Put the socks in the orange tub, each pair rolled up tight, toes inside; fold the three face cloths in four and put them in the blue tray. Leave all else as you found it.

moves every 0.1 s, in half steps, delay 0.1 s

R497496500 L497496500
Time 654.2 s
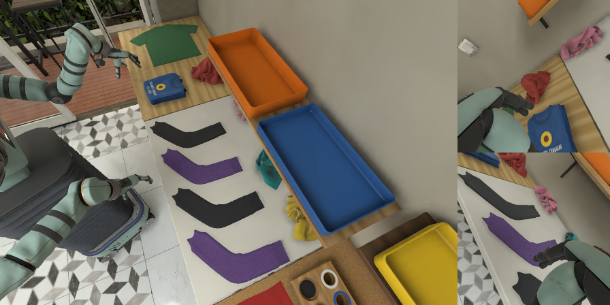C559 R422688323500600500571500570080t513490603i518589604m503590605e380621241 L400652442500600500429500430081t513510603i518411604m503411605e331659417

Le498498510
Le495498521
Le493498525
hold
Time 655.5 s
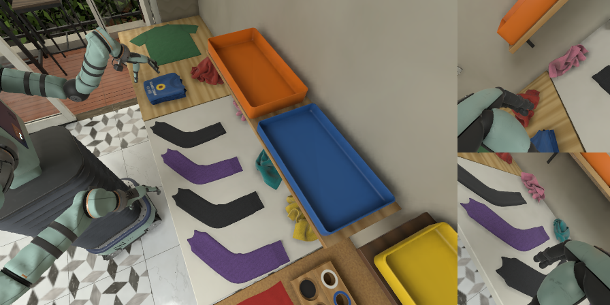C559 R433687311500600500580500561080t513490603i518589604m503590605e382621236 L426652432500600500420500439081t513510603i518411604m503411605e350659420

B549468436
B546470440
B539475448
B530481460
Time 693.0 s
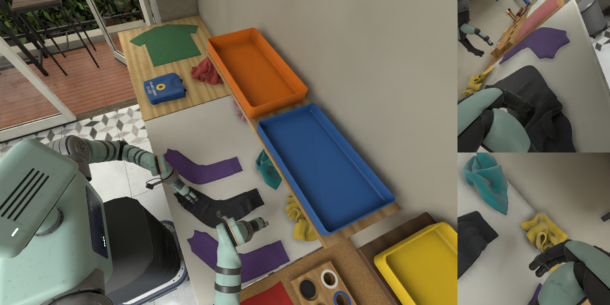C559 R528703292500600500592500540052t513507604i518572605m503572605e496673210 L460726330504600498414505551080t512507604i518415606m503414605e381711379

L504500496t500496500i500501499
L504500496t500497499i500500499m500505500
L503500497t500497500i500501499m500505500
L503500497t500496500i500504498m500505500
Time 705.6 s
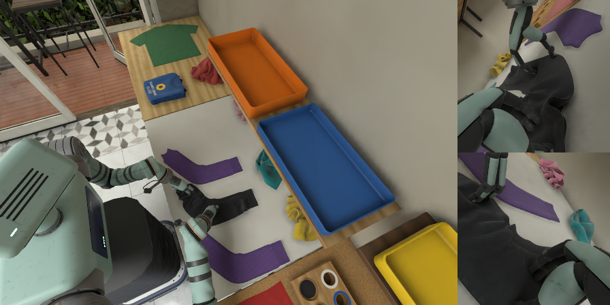C559 R487725308501600501551499586040t513513604i518566605m503566605e487690214 L458725334511599497403511524027t513480604i518441605m503440606e371723349

Ri500499500 Lt500501500
R500500500499500501500
R500502500 L500498500501502501500
L497496500501506504500t500502501
R499502499m500501501 L493496501500510503500
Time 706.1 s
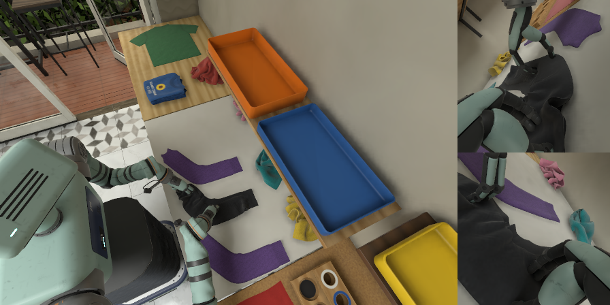C559 R487725308500600501551499586039t513513604i518565605m503565605e487690214 L458725334510599497404510524027t513480604i518441605m503440606e371723350

L490496501501510501500
L487498501501508501500
L486498502500508500500
L487498504500508500500
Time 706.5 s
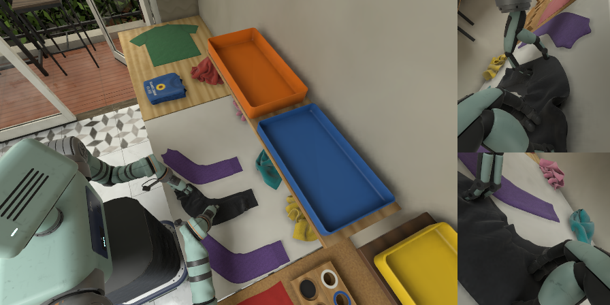C559 R487725308500600501551499586039t513513604i518565605m503565605e487690214 L457725334508600497405508531029t513482605i518441605m503440606e371722352

L489498502500508500500
Rm500502501 L487500501501508501500
L486500502501510501500t500500499
L486498502500510500500
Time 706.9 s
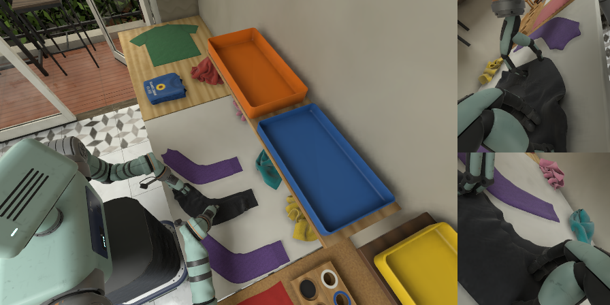C559 R487725308500600501551499586039t513513604i518565605m503565605e487690214 L454725335507600497407508537028t513481605i518441605m503440606e369721355

L486498502499508501500
L487500501500508503500
L489500502501508501500
Ri501500500 L487498504501508501500
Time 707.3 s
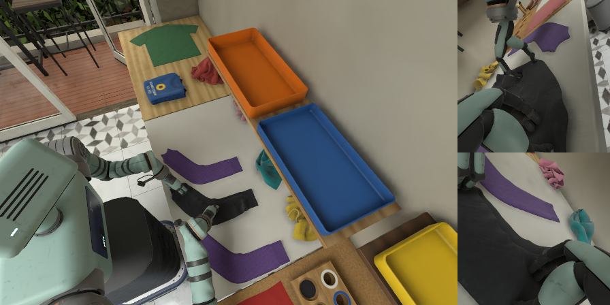C559 R487725308500600501551499586039t513513604i518565605m503565605e487690214 L451725335506600497410507543028t513481604i518441605m503440606e367720358

L486498502500508500500
Rm500503501 L487498501500510500500t499501501
L489498502501508501500
L493498501501504501500t500498500i500501500m500502499
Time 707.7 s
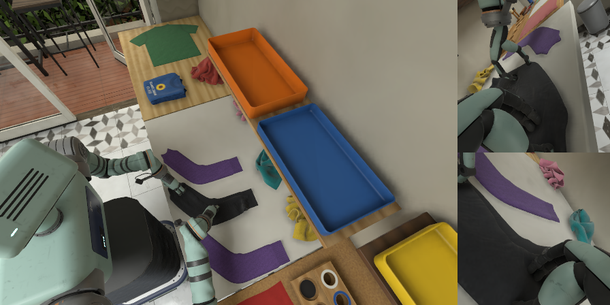C559 R487725308500600501551499586040t513513604i518565605m504565605e487690214 L448725336505600497413506549028t513481604i518441605m503440606e365719361

L497498500500502500500t501493499i500505500m500504499
Ri499500500 Li500505499m500504499
Lt501496500i500503500
Lt500499500m500502500
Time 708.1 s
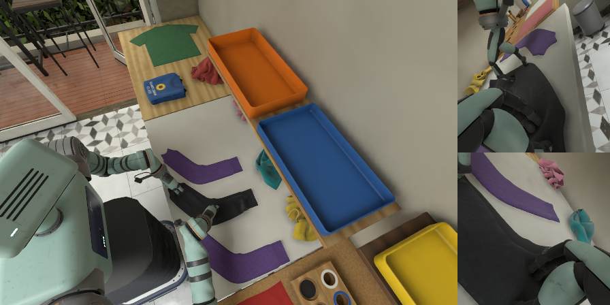C559 R487725308500600501551499586040t513513604i518566605m504565605e487690214 L448725336505600497414506551020t513476604i518444605m503443605e365719362

Lt500501500
hold
Lm500501500
hold
L500498500499500499500t500502500i500499500m500499500
Rm500503501 L501498499497502497500t500499500i500501500m500500501
Lt500493499i500505499m500502500
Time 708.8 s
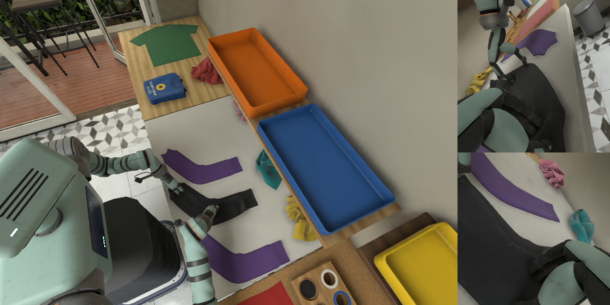C559 R487725308500600501551499586040t513513604i517566605m503565605e487690214 L448725336506600497414507551019t513476604i518444605m503445605e365719362

Ri500501501 L500498497500502497500t501487497i500509498m500504499
L501498499499502496500t501486496i500509497m500505498
L501498499t501489497i499507498m500505499
Rm500503501 L501498499499500499500i499505499m500504499
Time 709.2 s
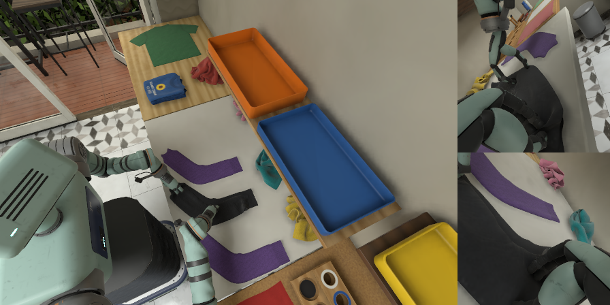C559 R487725308500600501551499586040t513513604i518566606m503566605e487690214 L448725336508600496415509552002t514465601i518452603m503449604e364719361

L501498499497502497500
L501498499t501494498i500506498m500503499
Ri501500499 L500498497499502499500t501493497i500507498m500503499
Rm500503500 L500498497499502496500t501492497
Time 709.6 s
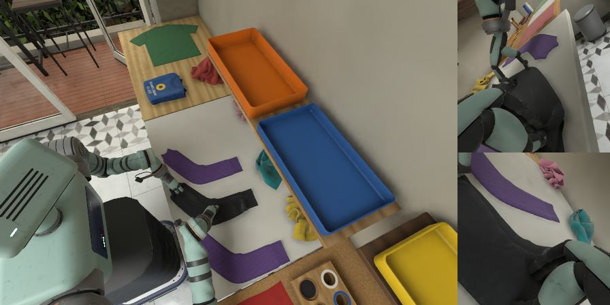C559 R487725308500600501551499586040t513513604i518566606m503566605e487690214 L449725335509599494416511553000t513465602i517452604m503452603e364719361

L501498499m500503500
hold
Lt501491497i500507497
L499498499i500508497m500503499
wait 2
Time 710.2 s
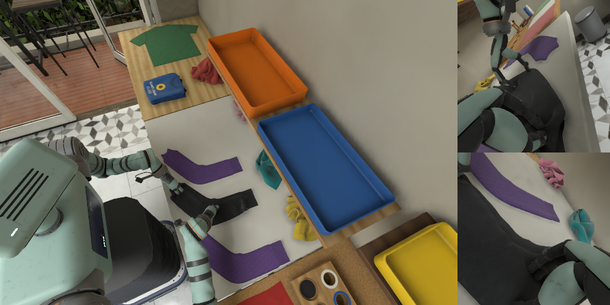C559 R487725308500600501551499586040t513513604i518566605m504566605e487690214 L449725335511599494416513553000t514465602i518452604m503453604e363719360

Lt501490496
Ri499500500m499502501
R499498499
R499486499i499500501
R499476499i500500501m500501501
R499470499
R498472489501494499500m501498500
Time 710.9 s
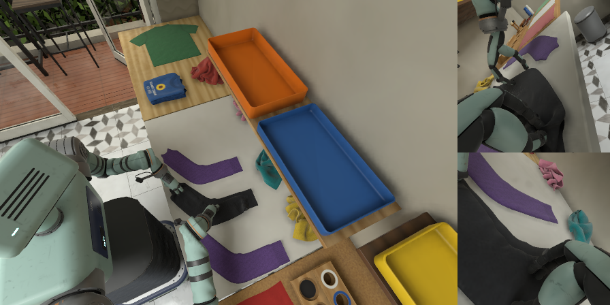C559 R487722308500600500551500586041t513513604i517566606m503568606e488689215 L449725335511599494416513553000t514465602i518452604m503453604e363719360

R500480462504484499500
R502488436508474500500m500498499 Lm501503499
R502492428510470499500
R502494428509470498500
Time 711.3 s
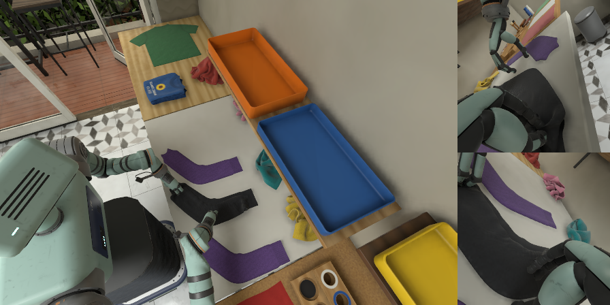C559 R488719298500600505539496592040t513513604i517566606m503566605e488684204 L449725335511599494416513553000t514465602i518452604m504453604e363719360

R503494429509470498500 Li499509497
R505492431508470500500
R502492431508470500500
R502492431510470499500
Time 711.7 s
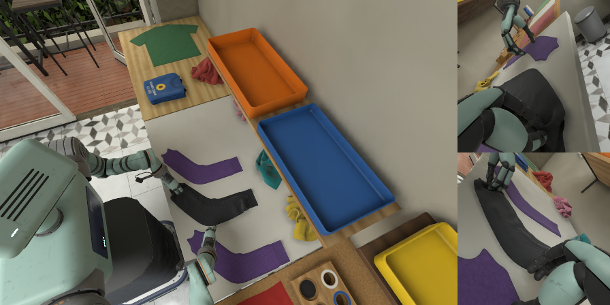C559 R489718283500599511517489598040t513513604i517566606m503565605e482673184 L449725335511599494416513553000t514465602i517453605m504454604e363719360

R502492431509470498500 Lm500503499
R505492431509470498500
R505494431509470498500
R503494443507476499500
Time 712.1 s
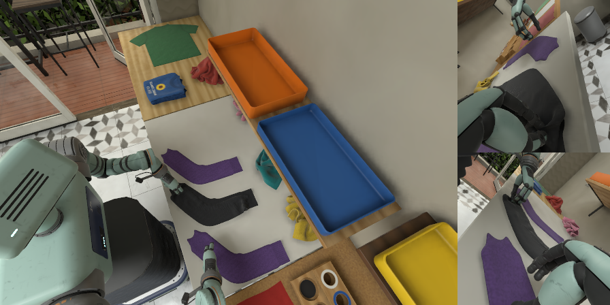C559 R489716268498598518494482598040t513513604i517566606m503565605e476656172 L449725335511599494416513553000t514465603i517453605m504454604e363719360

R500494470504486499500
hold
Lt501489496
hold
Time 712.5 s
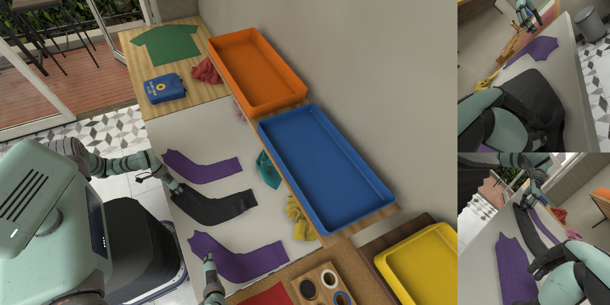C559 R490716262497598521486479597040t513513604i517566606m503565605e471651168 L449725335511599494416513553000t514465603i517453605m504454604e363719360

hold
Li500510497
R497498503 Lm500504498
hold
Lt501488495i499510496
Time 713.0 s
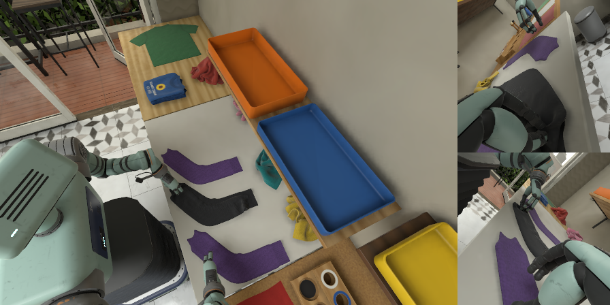C559 R490716262497598521486479597040t513513604i517566606m503565605e472651168 L449725335511599494416513553000t514465603i518453605m504454604e363719360

R497496500
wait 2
L501490499505502512500
L504480496513504523500e576494545
L509478495518502529500e597486553
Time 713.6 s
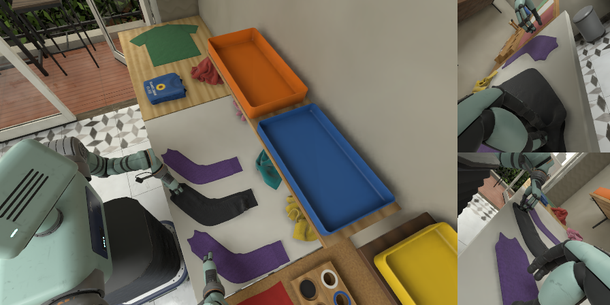C559 R489716262497598521486479597040t513513604i517566606m503565605e472651168 L449724335507600495416509554000t514465603i518453605m504455604e366719362

L510482493520500531500e602474556
L512484492520500531500e602462556
L510484491520500531500e602452553
L512490492518500529500e597446547
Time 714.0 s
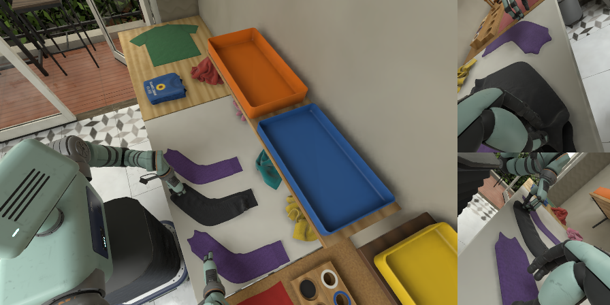C559 R490716262497598521486479597040t513513604i517566606m503565605e472651168 L451721334485598510418482554000t514465603i518454605m504455604e388714374

L512496492518500529500e589444538
L513498491517500528500e588436534
L513498491517498528500e585428531
L512500492517498528500e578432518
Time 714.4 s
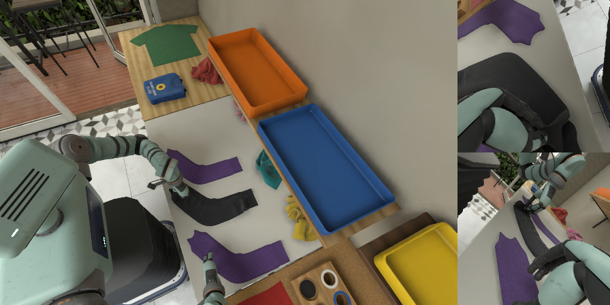C559 R490716262497598521486479597040t513513604i517566606m503565605e472651168 L454720332464590525425456550000t514465603i518454605m504455604e408701383

L513498491517500528500e571442500
L512502492517500528500
L510508491517500528500
L510510491517500528500e558452480
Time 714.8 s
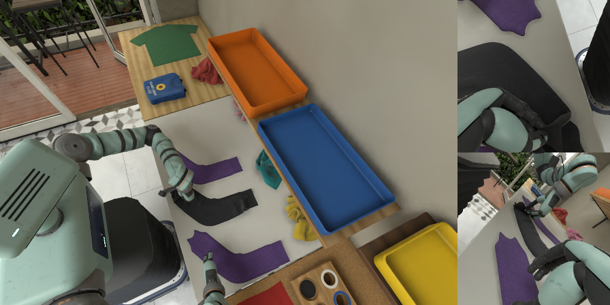C559 R490716262497598521486479597040t513513604i517566606m503565605e472651168 L456720331446575537437434541000t514465603i518454605m504455604e425687384

L510510493516498526500e554454476
L507506496511498517500
hold
hold
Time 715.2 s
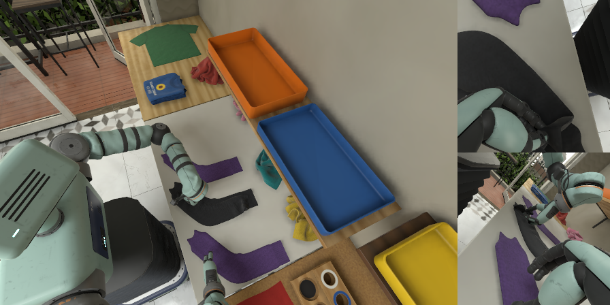C559 R490716262497598521486479597040t513513604i517566606m503565605e472651168 L458722329433559545450419532000t514465603i518454605m504455604e435678379

L496498501
hold
hold
L503494497499500499500
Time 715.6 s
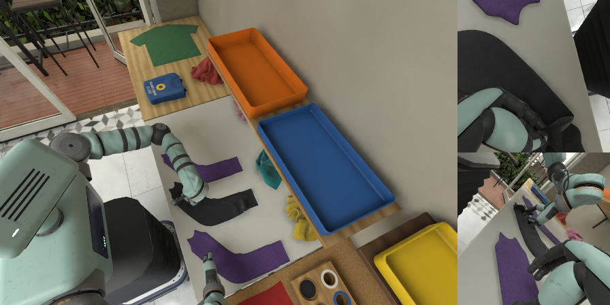C559 R490716262497598521486479597040t513513604i517566606m503565605e472651168 L458722329433559545450419532000t514465603i518454605m504455604e435678379

L506492495497500497500
L507492493497500497500
L509494495499500496500
L506494497499500496500
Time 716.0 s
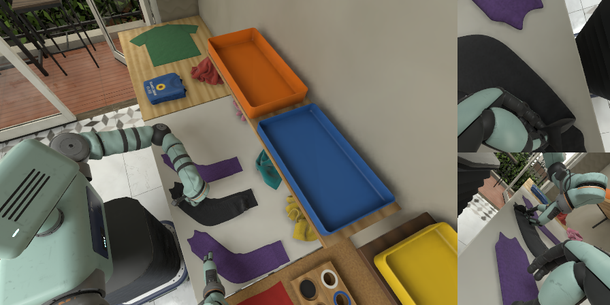C559 R490716262497598521486479597040t513513604i517566606m503565605e472651168 L460722328434561544449420533000t514465603i518454605m504455604e436678378

hold
L496494501t500492497i499506497m500501500
L494494503t499500500i499500499m500497501
L494492503t499508501i500494500m500492501
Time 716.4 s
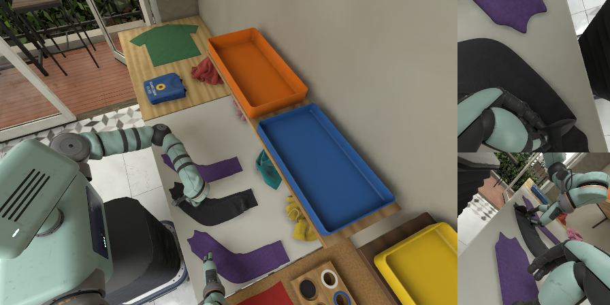C559 R490716262497598521486479597040t513513604i517566606m503565605e472651168 L461721327435562543448421534000t514465603i518454605m504455604e436678378

L494492503i500496500m500494501
L494492503t499512502i500491501m500491501
L496490501t500505501i500497501m500497501
L504488496t500507500i500494500m500494500
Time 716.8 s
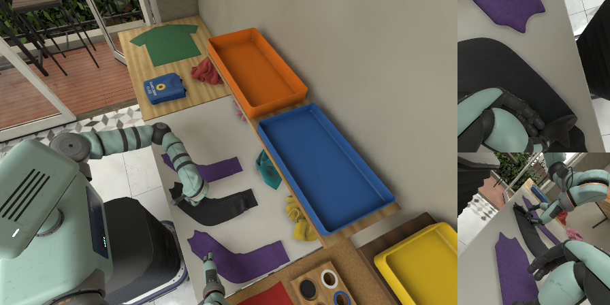C559 R490716262497598521486479597040t513513604i517566606m503565605e472651168 L460720328435562543448422534013t513473604i518448605m504448605e436677379

L513484491t500501500i500499500m500499500
L516482488t500505500i500495500m500495500
L515484489499500499500
L501484499492500488500
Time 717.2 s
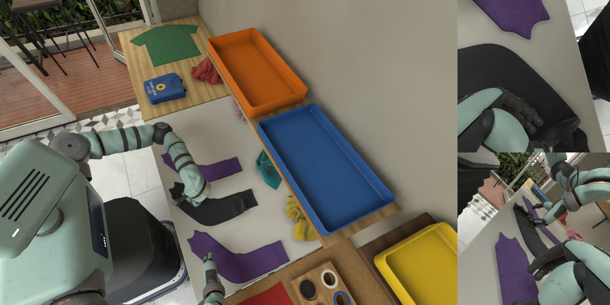C559 R490716262497598521486479597040t513513604i517566606m503565605e472651168 L463717326435562543448421534022t513478605i518443605m504443605e439674377

L485484511484500477500e460534531
L477484516482500471500e444546537
R497496503500500500500 L474484516480500469500
L475484514482500471500
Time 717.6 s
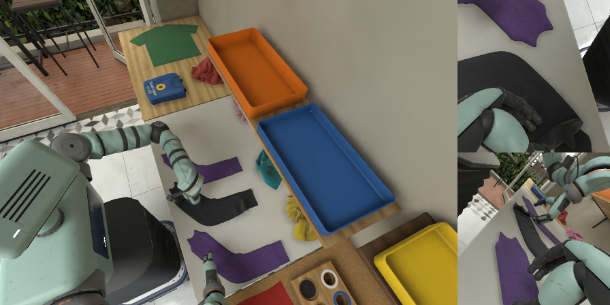C559 R490716262497598521486479597040t513513604i517566606m503565605e472651168 L461715327445575537437434541028t513481605i518440606m504440606e432679382

L477486513482500471500
L477492513483500472500
L478498515484502474500e428558504
L480500513483502475500e424562494
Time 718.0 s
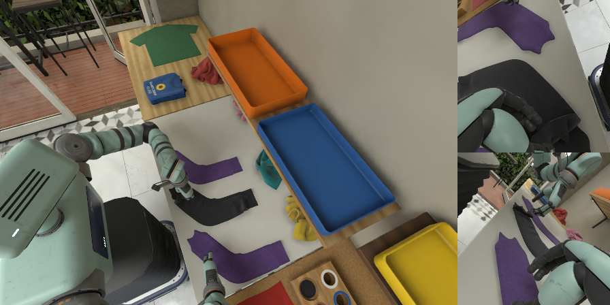C559 R490716262497598521486479597040t513513604i517566606m503565605e472651168 L457713329463590524425456549028t513481605i518440606m504440606e418689388

L478500512483500475500e421560488
L478500512484500474500e417556481
R497496500 L478500512484500474500e415554475
L478500512484500474500e411548468
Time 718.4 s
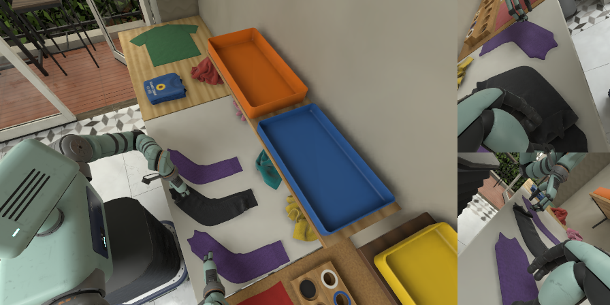C559 R490716262497598521486479597040t513513604i517566606m503565605e472651168 L454713332482598512419478554028t513481605i518440606m504440606e400702386

L480500513486500475500e410542463
L483500511485500478500e418536458
L488498505488502481500e443566387
L491500505494500487500e472574336
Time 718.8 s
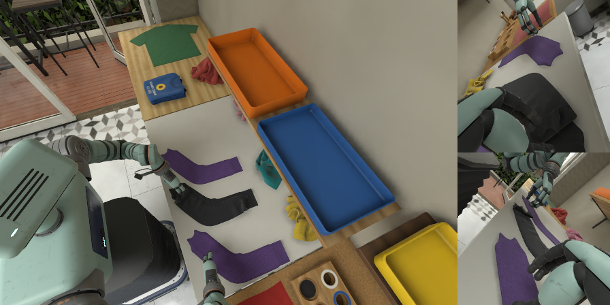C559 R489716262497598521486479597040t513513604i517566606m503565605e472651168 L451714334500600500417500555028t513481605i518440606m504440606e380711378

L493502504e492540391
hold
hold
hold
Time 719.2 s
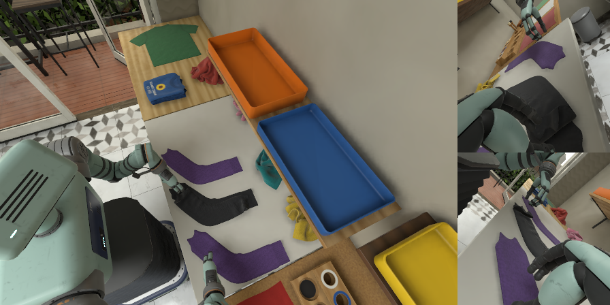C559 R490716262497598521486479597040t513513604i517566606m503565605e472651168 L450714335506600497417507555028t513481605i518440606m504440606e376721356

hold
L497512506501502501500t500499500i500501500m500501500
L495528510500504503500
L495534513500506503500
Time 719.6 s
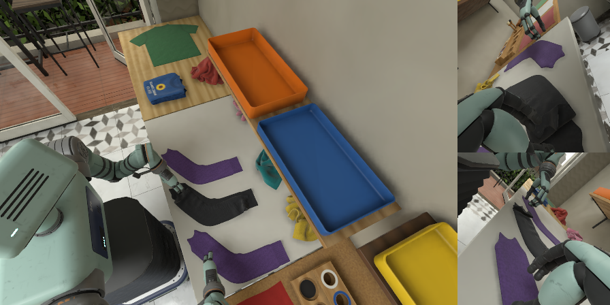C559 R490716262497598521486479597040t513513604i517566606m503565605e472651168 L450715335505600497417506555028t513481605i518440606m504440606e376721356

L494532514503506503500e484504485
L497522508
L497514503
L499510501
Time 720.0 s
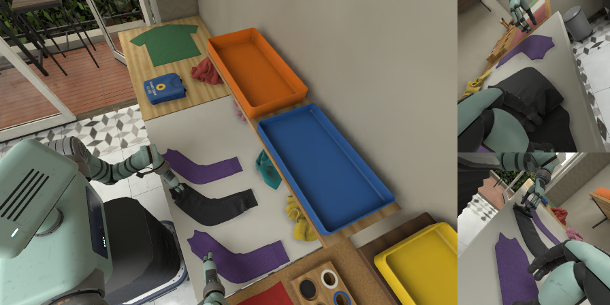C559 R490716262497598521486479597040t513513604i517566606m503565605e472651168 L449723338503600498419504559027t513480605i518441606m504441606e372722353

L499508501
L497508500
L497508500
L497504500
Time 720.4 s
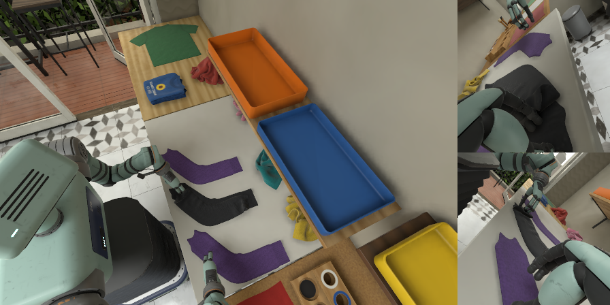C559 R490716262497598521486479597040t513513604i517566606m503565605e472651168 L449725338503600498419504559026t513480605i518441606m504441606e370722351

Lt500499500i500501500m500501500
L500502500t501493499i500505499m500503499
L501502499t502487497i500509498m500505498
L501502499499500499500t502483495i500511497m500506498
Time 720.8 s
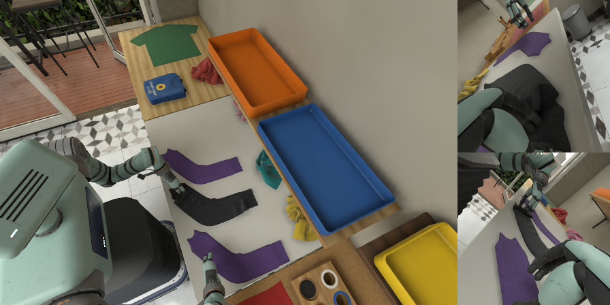C559 R489716262497598521486479597040t513513604i517566606m503565605e472651168 L449726338503600498419504558022t512477604i518444605m504443605e370722351

L501500499i500509498m500505499e495498507
L500498500499500499500i500506498e497498511
L500498500t500496499i500504499m500502500
L500498500499500499500t500496499i500504499m500502500
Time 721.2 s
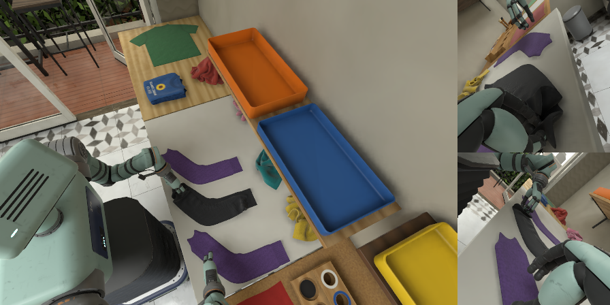C559 R490716262497598521486479597040t513513604i517566606m503565605e472651168 L450726337504600497419505558002t514465601i518452603m504449603e370722352

L501498499t500495499i500505499m500502500
L501498499499500499500m500502500
Lt500494498i499506498m500502499
L499498499499500499500t500493498i499507498m500503500
